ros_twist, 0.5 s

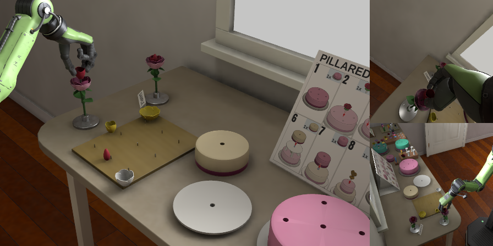R 508 -208 172, 2 -3 -100, 99 -17 2, 22, tips 16 28 124, 24 66 125, 7 65 125, -10 42 57. Base. Camera -314 -1122 734, 70 48 -52, 57 -82 0

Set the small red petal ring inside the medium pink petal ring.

twist: {linear: {x: 0.000, y: 0.001, z: -0.029}, angular: {x: 0.00, y: 0.00, z: 0.00}}
gripper: {position: 0.006}
thumb: {thumb_x: 0.000, thumb_y: 0.000, thumb_z: 0.000}
index: {index_x: 0.000, index_y: 0.000, index_z: 0.000}
middle: {middle_x: 0.000, middle_y: 0.000, middle_z: 0.000}
ring: {ring_x: 0.000, ring_y: 0.000, ring_z: 0.000}
cmd_vel: {linear: {x: 0.000, y: 0.000}, angular: {z: 0.000}}
